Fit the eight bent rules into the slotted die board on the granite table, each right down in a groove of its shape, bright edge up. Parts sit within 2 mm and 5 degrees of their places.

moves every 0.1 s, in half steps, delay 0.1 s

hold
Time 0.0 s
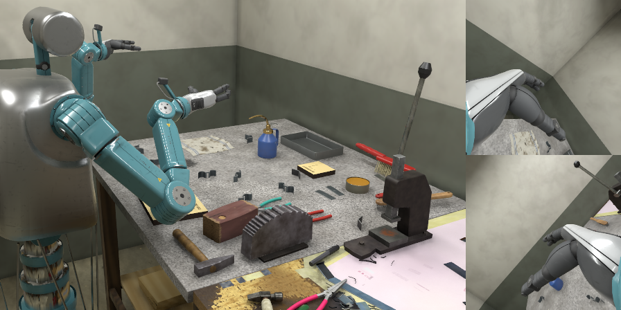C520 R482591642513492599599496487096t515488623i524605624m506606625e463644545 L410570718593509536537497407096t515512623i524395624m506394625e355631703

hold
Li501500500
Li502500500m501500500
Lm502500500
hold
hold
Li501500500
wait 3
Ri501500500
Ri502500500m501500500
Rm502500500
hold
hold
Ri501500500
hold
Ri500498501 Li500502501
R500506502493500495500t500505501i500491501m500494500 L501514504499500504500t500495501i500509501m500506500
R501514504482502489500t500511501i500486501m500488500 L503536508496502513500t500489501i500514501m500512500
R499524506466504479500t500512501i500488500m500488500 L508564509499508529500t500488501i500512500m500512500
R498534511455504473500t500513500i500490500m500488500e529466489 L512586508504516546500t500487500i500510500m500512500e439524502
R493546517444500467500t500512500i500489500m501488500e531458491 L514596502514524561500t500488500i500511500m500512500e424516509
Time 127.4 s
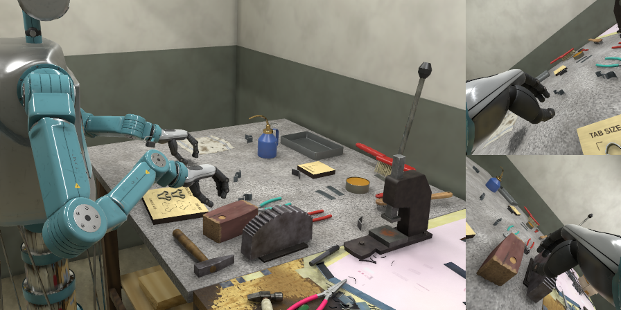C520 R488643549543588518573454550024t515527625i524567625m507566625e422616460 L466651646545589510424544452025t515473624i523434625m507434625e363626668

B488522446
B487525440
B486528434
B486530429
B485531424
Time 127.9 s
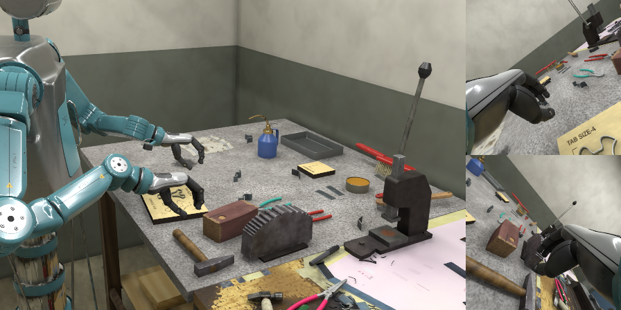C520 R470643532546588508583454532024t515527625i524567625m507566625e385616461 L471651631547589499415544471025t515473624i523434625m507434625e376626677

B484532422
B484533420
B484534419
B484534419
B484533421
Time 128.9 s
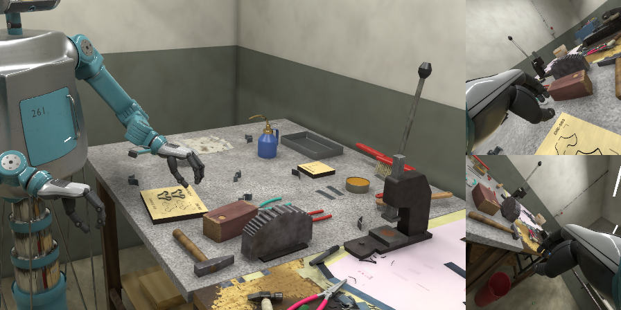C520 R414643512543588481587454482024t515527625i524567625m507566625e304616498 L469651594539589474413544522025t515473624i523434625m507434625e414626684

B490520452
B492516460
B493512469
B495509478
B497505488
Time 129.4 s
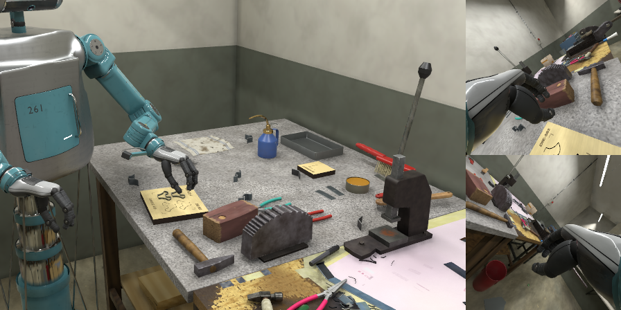C520 R399643512540588476583454470024t515527625i524567625m507566625e288616514 L466651586535589469417544534025t515473624i523434625m507434625e424626683

hold
hold
hold
hold
hold
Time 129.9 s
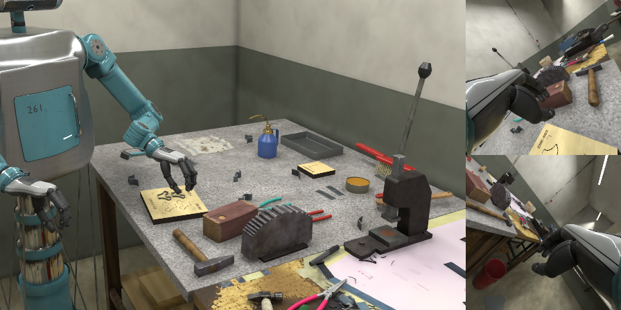C520 R399643512540588475583454469024t515527625i524567625m507566625e288616514 L465651585534589469417544535025t515473624i523434625m507434625e424626683

L510502521498500498500
L521502543495498495500
L532504568495498493500
L542504584497496492500
L549506599501496494500e504448585
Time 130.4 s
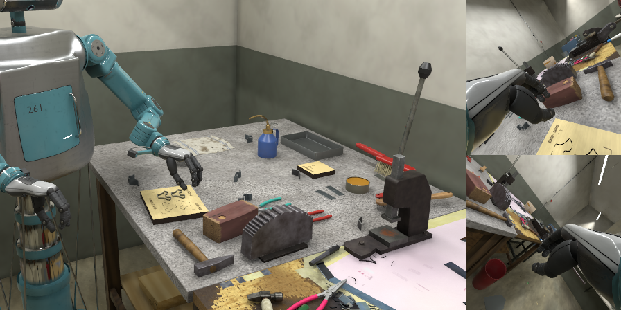C520 R399643512540588475583454469024t515527625i524567625m507566625e288616514 L472652598539586467419549532025t515473624i523434625m507434625e423622695

L552506607503496495500e508436582
L555504609508494499500e508430574
L556504608512494502500
L556504606515494508500
L558506606518494513500
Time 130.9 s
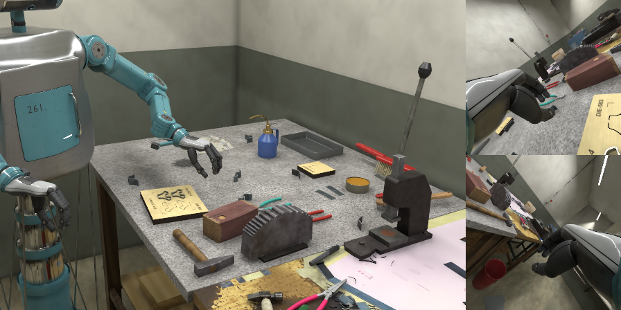C520 R399643512540588475583454469024t515527625i524567625m507566625e288616514 L486653626539589475417546532025t515473624i523434625m507434625e425604714

L558506606519494517500
L558506606520494521500
L560506606519494527500
L560508606518496534500
L555510598516496536500
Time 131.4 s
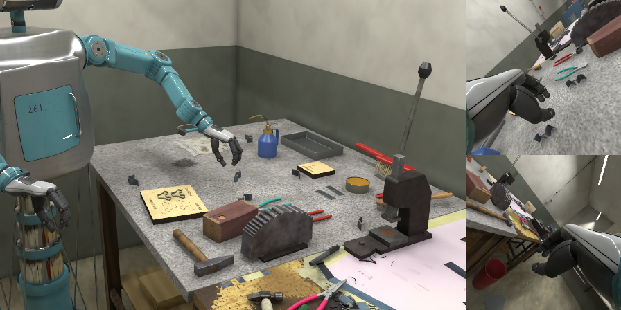C520 R399643512540588475583454469024t515527625i524567625m507566625e288616514 L501656654520598493409521534024t515473624i523434625m507434625e430585720

L549514585511496533500
L534520561508498525500
L521524539505498517500
L509518519502500510500
L503508506501500504500
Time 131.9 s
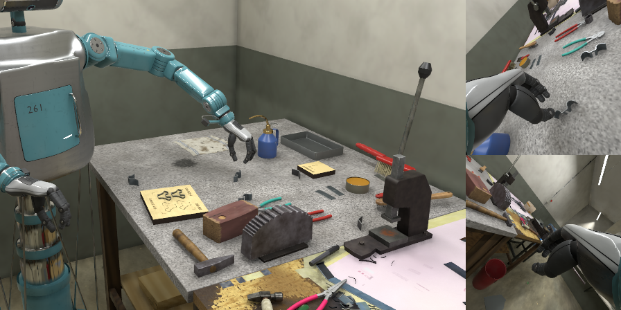C520 R399643512540588475583454469024t515527625i524567625m507566625e288616514 L509660669500600499406500533024t515473624i523434625m507434625e433584718

hold
hold
L490514491
L483528485
L483540485
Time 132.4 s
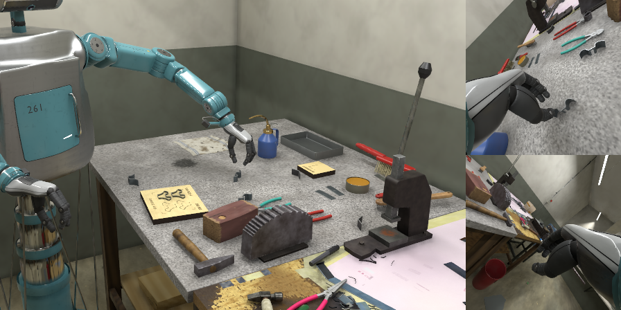C520 R399643512540588475583454469024t515527625i524567625m507566625e288616514 L508663668500600500406500533024t515473624i523434625m507434625e433586717

L488542488
L493538495
L498530498t500499500i500502500m500503500
L498518500t500496500i500504500m500505500
Li500504500m500505500
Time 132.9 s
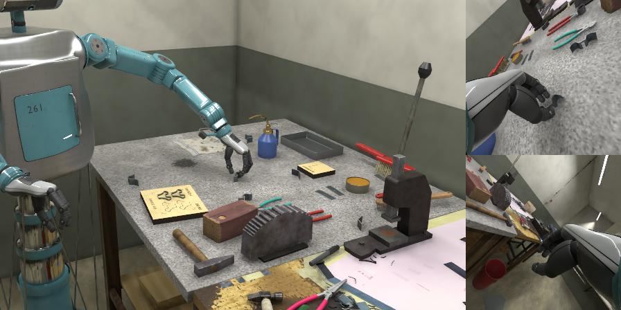C520 R399643512540588475583454469024t515527625i524567625m507566625e288616514 L506672666500600500406500533021t515472624i523436625m507436625e432591715

L500500500t500497500i500505500m500505500
Lt500497500i500505500m500505500
Lt500497500i500505500m500505500
Lt500497500i500505500m500505500
Lt500497500i500505500m500506500
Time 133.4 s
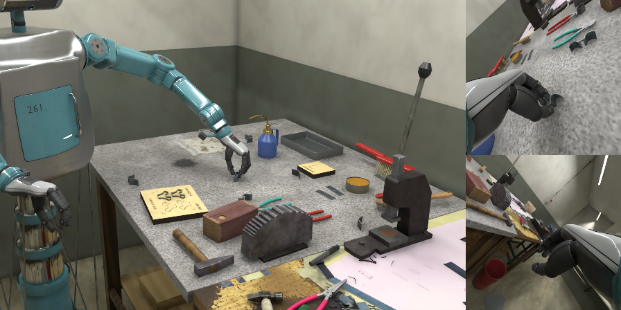C520 R399643512540588475583454469024t515527625i524567625m507566625e288616514 L506672666500600500406500533008t516467624i523443625m507444626e432591715

Lt500496501i500505500m500506500
Lt500499500i500501500m500501499
Lt500495498i500502499m499501498
Lt501491497i499503498m499502498
L500500500t501492497
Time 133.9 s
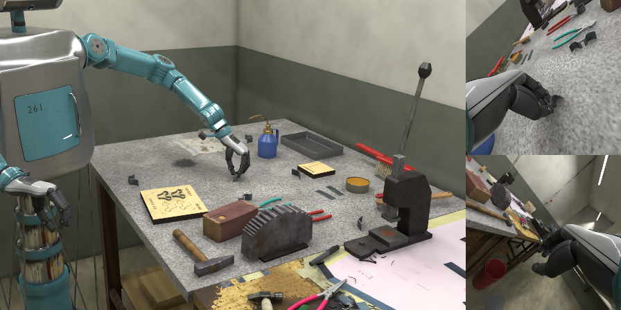C520 R399643512540588475583454469024t515527625i524567625m507566625e288616514 L506672666500600500406500533005t515466624i524445625m506446625e432591715

L500494500t501492498i499504499m500505498
L500486500
L500476500t500493498
L500470500
L500478500
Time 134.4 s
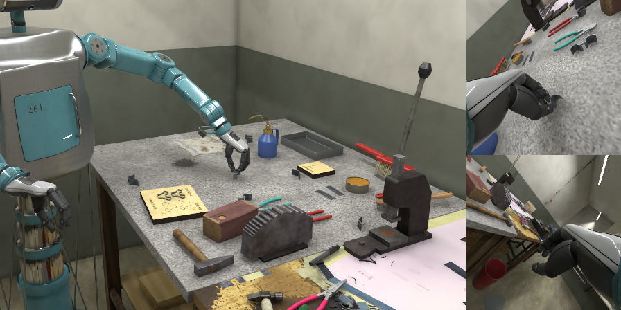C520 R399643512540588475583454469024t515527625i524567625m507566625e288616514 L506667666500600500406500533004t515466624i523446626m507447625e432588717

L500490500
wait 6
L500500502
hold
hold
hold
L495482493500506498500
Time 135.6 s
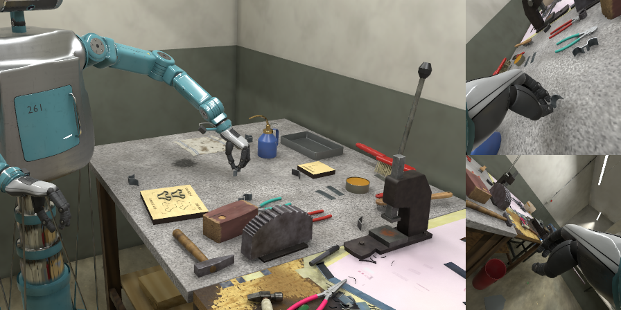C520 R399643512540588475583454469024t515527625i524567625m507566625e288616514 L506666666500600500406500533004t515466624i523446626m507447625e432587717

L489466486501514496500
L481464473503528491500
L471474462502540488500
L466482455504548487500
L464488453506552487500
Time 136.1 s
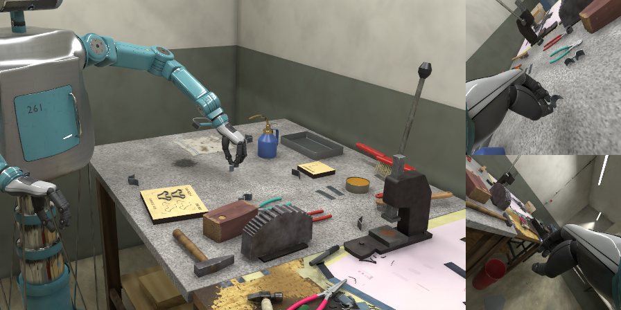C520 R399643512540588475583454469024t515527625i524567625m507566625e288616514 L501659660508600501416506554004t515466624i523446626m507447625e431582720

L464492451506554489500
L464494451506554489500
L463494449509554490500
L463496449509552490500
L463496449509552492500
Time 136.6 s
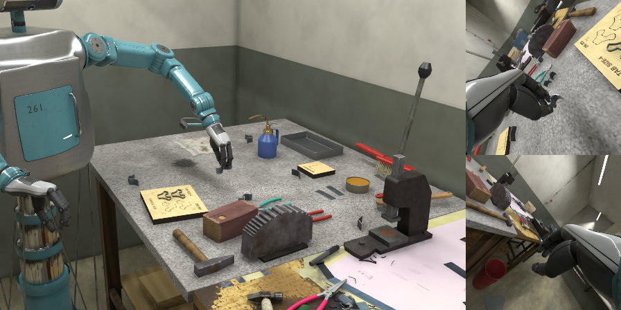C520 R399643512540588475583454469024t515527625i524567625m507566625e288616514 L492657647518598501451508587004t515466624i523446626m507447625e432582719

L463496449511554492500t501492498m499504499
L463498449513554494500
L463500449513554496500
L466500451513554496500
L466498451514554498500e525518465
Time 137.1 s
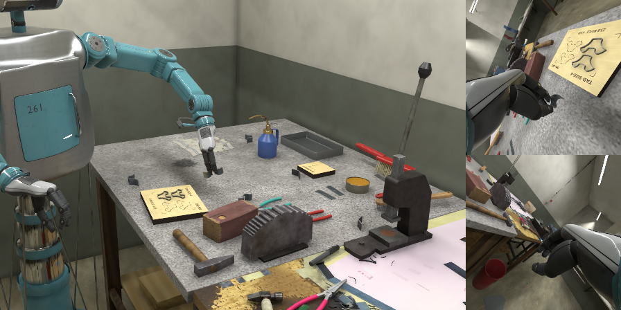C520 R399643512540588475583454469024t515527625i524567625m507566625e288616514 L483657634525597501497500600004t515466624i523446626m506446626e436587713

L465500449514554498500
L465500449514552500500
L465502449516552501500
L466502451516552501500
L465504449516552501500
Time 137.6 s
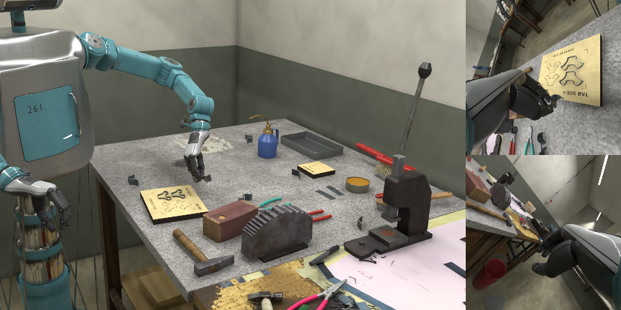C520 R399643512540588475583454469024t515527625i524567625m507566625e288616514 L473657621526596501544487589004t515466624i523446626m506446626e443593701

L465504449519550503500
L465506449519550505500
L467508451519550505500
L468512453519548507500
L470516456517544507500
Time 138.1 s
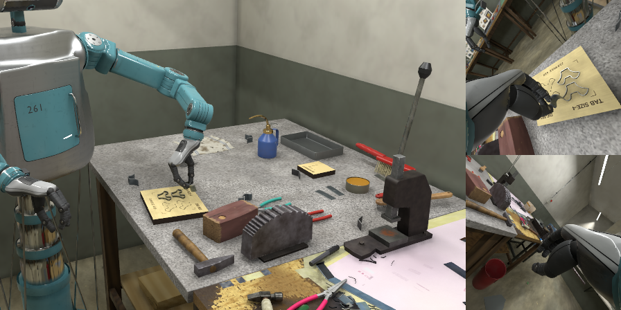C520 R399643512540588475583454469024t515527625i524567625m507566625e288616514 L464659609525597505579477557004t515466624i523446626m506446626e449598680

L478524467513532506500
L486528478509520503500
L492520491504510501500
hold
L500502500
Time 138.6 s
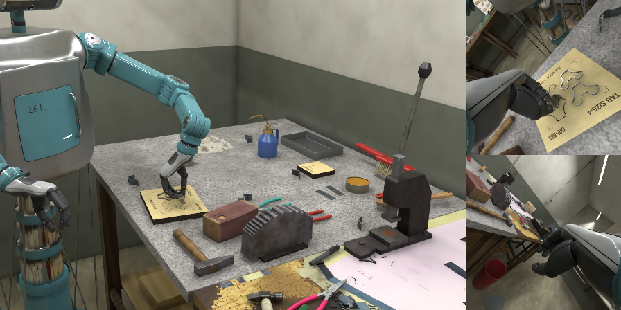C520 R399643512540588475583454469024t515527625i524567625m507566625e288616514 L460664603522597509590476536004t515466624i523446626m506446626e449600669

hold
hold
L502510502496506503500
L505520503495510507500
L503518504495508507500
L500510500
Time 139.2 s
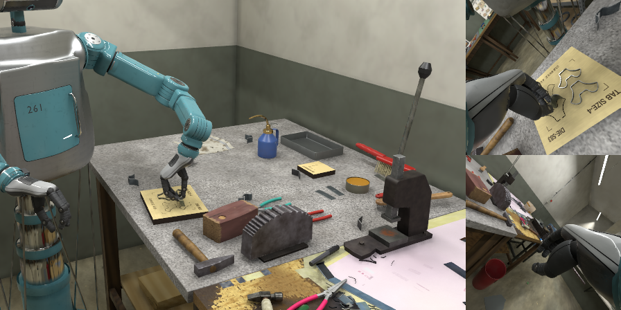C520 R399643512540588475583454469024t515527625i524567625m507566625e288616514 L460666603520598506592479533004t515466624i523446626m506446626e449602668

L498504498
L495502497
L496502499
L496502501
L496502499
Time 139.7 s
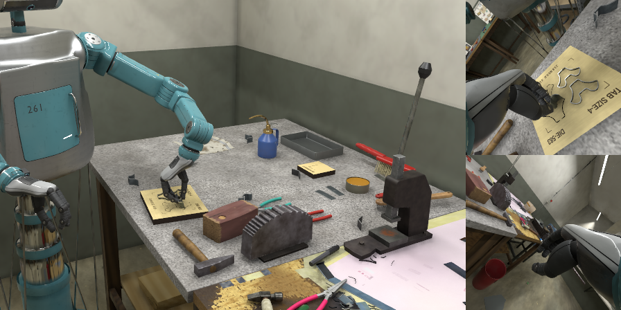C520 R399643512540588475583454469024t515527625i524567625m507566625e288616514 L460667603519598505592480532004t515466624i523447625m506447626e449602668

L495504497
L497504494
hold
L498502500500498500500
L499502504500496500500
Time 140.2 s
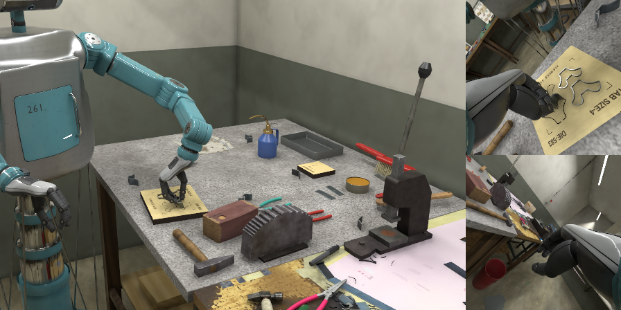C520 R399643512540588475583454469024t515527625i524567625m507566625e288616514 L459667602519598505592480533004t516466624i523447625m506447626e448602668

L501502506500502500500
L503502506500512500500
L506502501499508504500
L508502497497498509500
L508502499496490511500
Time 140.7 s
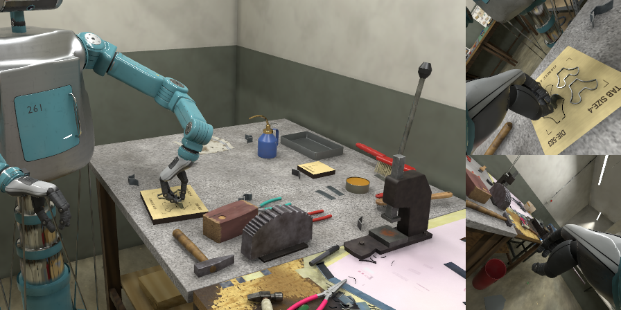C520 R399643512540588475583454469024t515527625i524567625m507566625e288616514 L460668602517598504594482530004t516466624i523447625m506447626e448602667

L506500501496486513500
L505502503495498517500
L507502503493512519500
L507504505493510519500
L507502503493498517500
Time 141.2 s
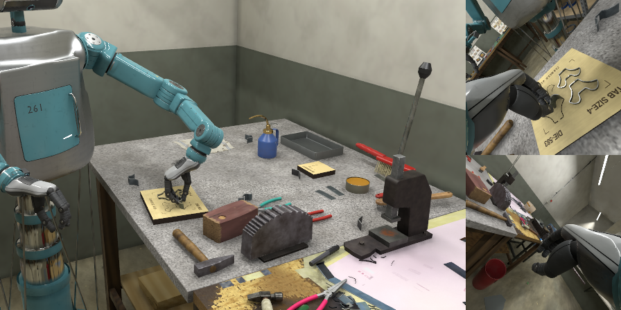C520 R399643512540588475583454469024t515527625i524567625m507566625e288616514 L461668603503600499595498531004t516466624i523447625m506446626e448603664

hold
hold
L500502500500500500500t500492498i500502499m500505497
hold
hold
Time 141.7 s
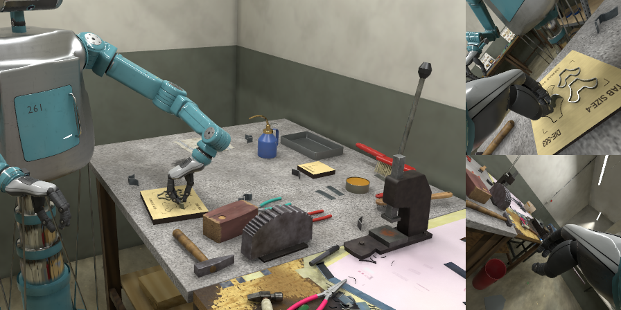C520 R399643512540588475583454469024t515527625i524567625m507566625e288616514 L461669603497600497594504533004t515466624i523447625m507447626e448604664

L500504500
L500508500
L500508500
L500506500t500494498i500501499m499503498
L500504500t500498500i500501500m500501500
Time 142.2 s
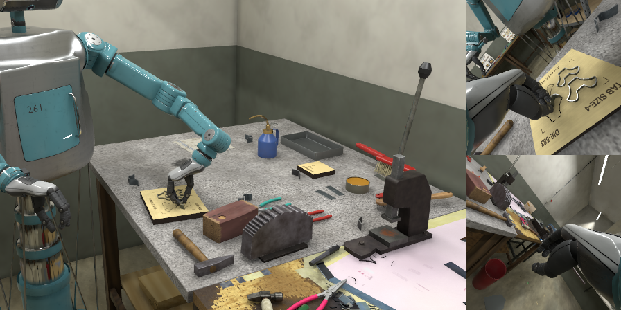C520 R399643512540588475583454469024t515527625i524567625m507566625e288616514 L461670603497600497594504533004t515466624i523447625m507447625e447604663

Lt500501500i500499500m500499500
Lt500501500i500499500m500499500
Lt500502500i500498500m500498500
Lt500503500i500497500m500498500
hold
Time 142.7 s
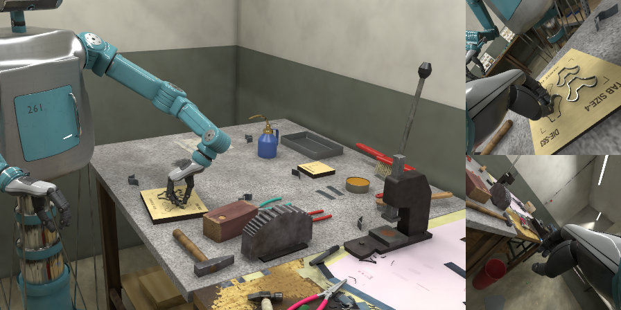C520 R399643512540588475583454469024t515527625i524567625m507566625e288616514 L461670603497600497594504533008t515467624i523444625m507444626e447604663

Lt500503500
L502498502t500504500i500498500m500498500
L505480503500496500500t500510500i500491500m500490499
L509458505497488496500t500508500e512480535
L522452509492474491500t500502500
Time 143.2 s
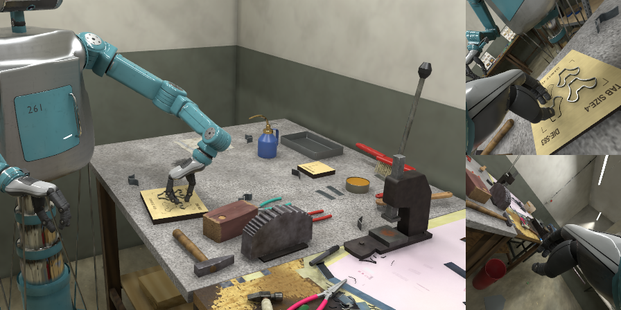C520 R399643512540588475583454469024t515527625i524567625m507566625e288616514 L462666603498600496593503536025t515476624i523436625m507436625e448603666

L535460516488458486500t500497500
L546472521485448484500
L552478522486442486500
L554484521484440490500
L556488521485438492500
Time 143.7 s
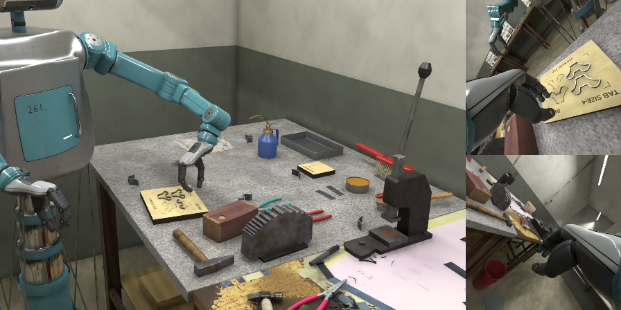C520 R399643512540588475583454469024t515527625i524567625m507566625e288616514 L474658608514598487567500574024t515473624i523434625m507433625e446600686

L557492523487438494500
L558492521487438496500
L558494521486438500500e488488536
L558496521487438504500
L559498523491438508500
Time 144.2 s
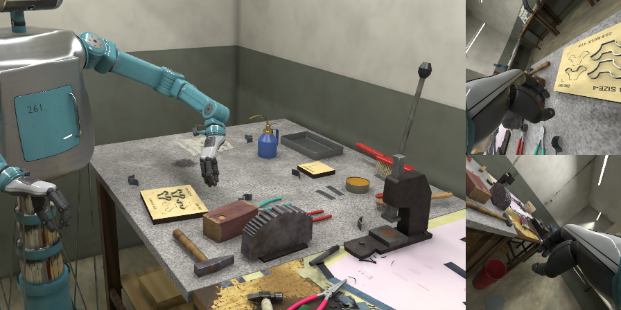C520 R399643512540588475583454469024t515527625i524567625m507566625e288616514 L490657613522597487517510598024t515473624i523434625m507433625e443597697

L560498520491438510500
L560498520494438513500
L560500518496438515500
L560500518497438519500
L558502519499440520500
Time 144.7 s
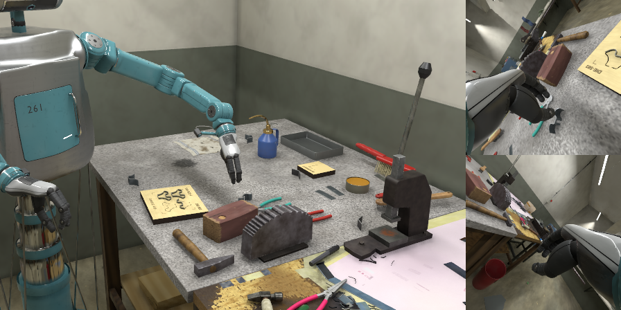C520 R399643512540588475583454469024t515527625i524567625m507566625e288616514 L505656618515599493461512591024t515473624i523434625m507433625e444597696

L556506517503444520500
L549510514505450519500
L536516510505462515500
L524520508504474512500
L511516504
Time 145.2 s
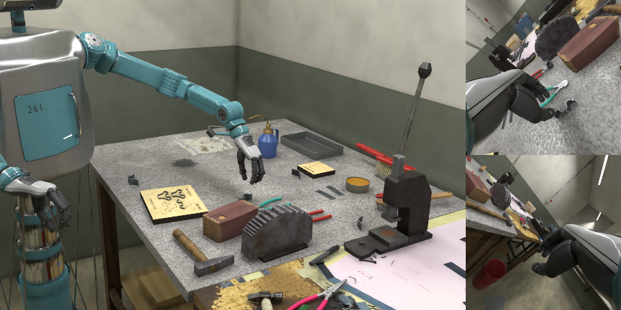C520 R399643512540588475583454469024t515527625i524567625m507566625e288616514 L516660622501600500428501570024t515473624i523434625m507433625e447598687

L504506501500496502500
hold
hold
hold
L489514496
L478528491
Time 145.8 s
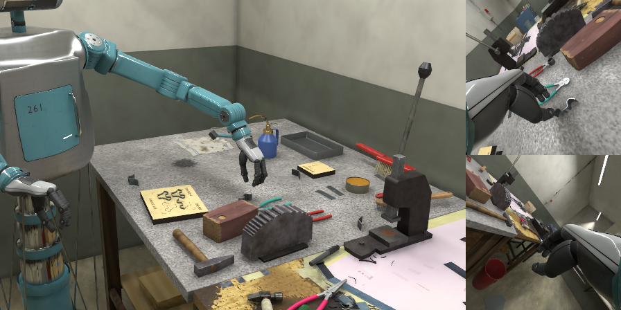C520 R399643512540588475583454469024t515527625i524567625m507566625e288616514 L516661622500600500427500568024t515473624i523434625m507433625e447599686

L476540490
L483542493
L491538497
L498530498t500497500i500502500m500502500
L500516500t500495500i500504500m500504500
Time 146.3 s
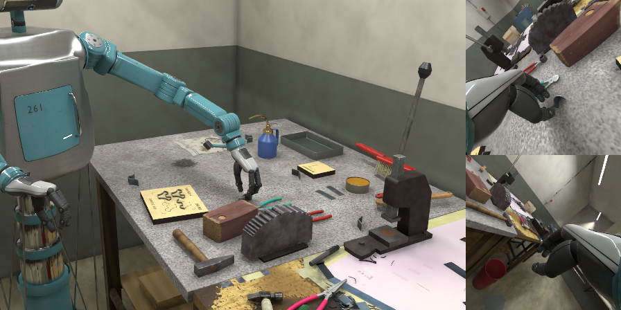C520 R399643512540588475583454469024t515527625i524567625m507566625e288616514 L512670621500600500427500568024t515473624i523434625m507433625e445603685

L500506500m500504500
Lt500496500i500504500m500504500
Lt500496500i500504500m500504500
Lt500496500i500504500m500504500
Lt500496500i500505500m500504500
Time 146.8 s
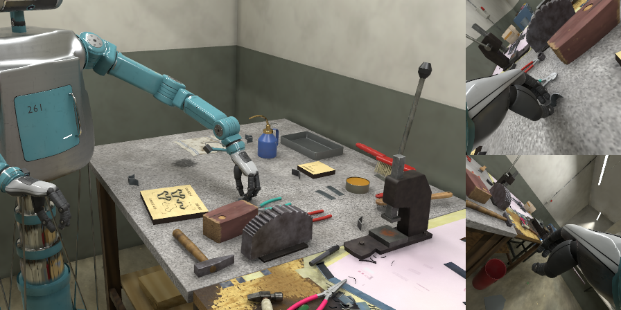C520 R399643512540588475583454469024t515527625i524567625m507566625e288616514 L512672621500600500427500568011t516466624i523440625m507440625e445603685

Lt500496500i500505500m500504500
L500498500t499498500i500505500m500505500
L500494500t500497499i500501499m499501499
L500488500t500493498i500501499m499501499
L502476500t501491497i500501499m499502498
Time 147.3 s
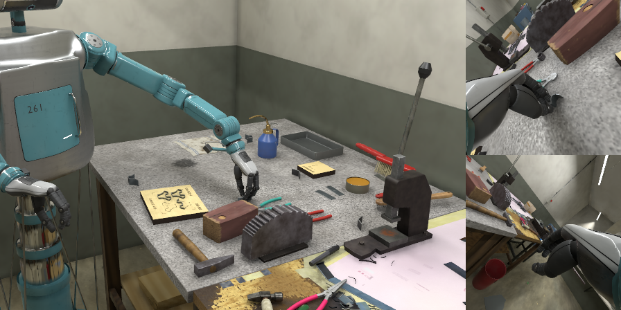C520 R399643512540588475583454469024t515527625i524567625m507566625e288616514 L512671621500600500427500568006t515465625i524444625m506443625e445603685

L500468500t501491497i499503499m500504498
L500476500i499504499
L500490500500502500500t500493498
hold
hold
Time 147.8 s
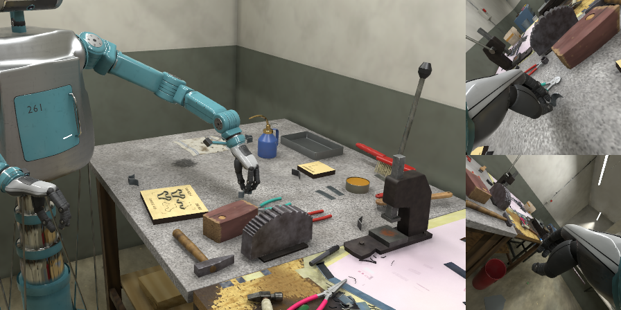C520 R399643512540588475583454469024t515527625i524567625m507566625e288616514 L512666621500600500427500569004t516463624i523444625m507442625e445601687

hold
L491482497499506496500e503488516
L483466495499514492500e501480528
L468464491497528484500
L455472485499540480500
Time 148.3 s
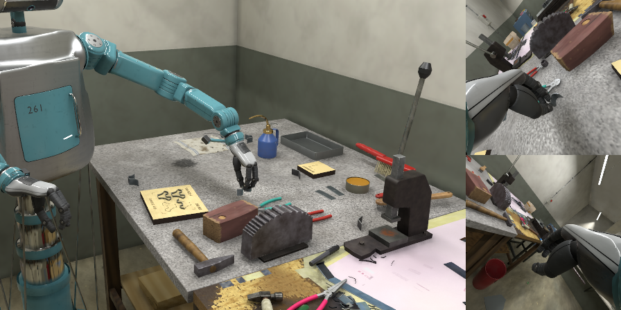C520 R399643512540588475583454469024t515527625i524567625m507566625e288616514 L510661620504600499432503574004t515463624i523445625m507442625e445598692

L444484483500546478500
L442488481502550477500
L440492480505552479500
L440492480507552481500
L440496480510552484500
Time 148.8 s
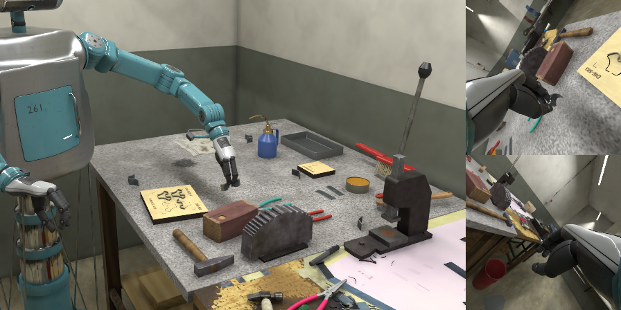C520 R399643512540588475583454469024t515527625i524567625m507566625e288616514 L496657615523597495472512595004t515463624i523445625m507442625e442595700

L440496480510552486500
L440498480512554488500
L440498480514554489500
L440500478517554491500
L440500478519552493500
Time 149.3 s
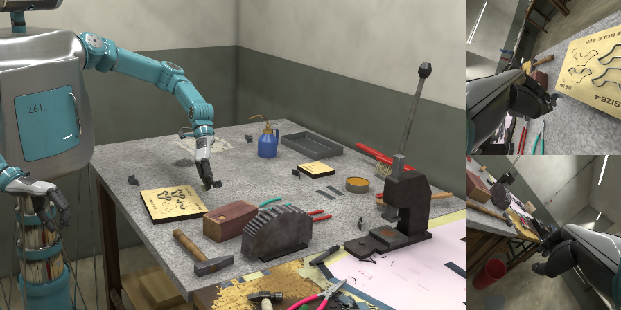C520 R399643512540588475583454469024t515527625i524567625m507566625e288616514 L481657610532594492520502598004t515463624i523445625m507442625e443594699

L440502478520552497500
L441500477522552498500
L441502477523552502500
L443504477525550504500
L445506477526548508500e524500435
